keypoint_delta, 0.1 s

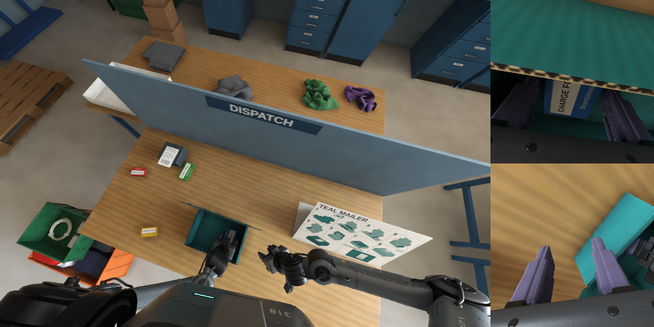R 90 797 -102, -32 94 11, -86 -24 -45, 44. L -84 898 -58, 11 94 32, -95 0 31, 71. Base. Head 10 69. Camera 1720, 0 93 36, 100 0 0

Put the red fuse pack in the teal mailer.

L500498500 B500500500
